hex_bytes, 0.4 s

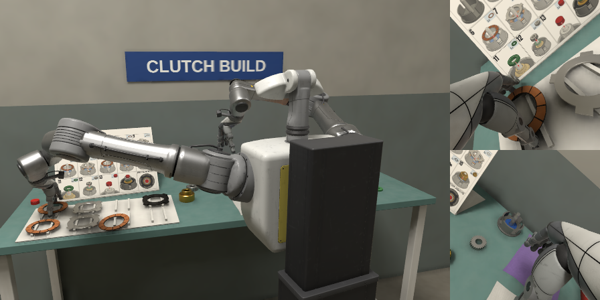R 2 352 1420, 0 100 0, -37 0 93, 104, tips 9 -10 133, 25 112 135, 7 113 135, -11 113 131. L -654 540 1217, 1 100 -2, 23 -2 -97, 103, tips 13 -19 138, 28 -141 119, 7 -136 130, -15 -141 119. Base. Camera 564, 0 25 97, 100 0 0

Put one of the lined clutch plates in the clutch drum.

801804802800800800000800800800800800800800800800800800800806804752800800800269800800800800800800800800800800800800800800800
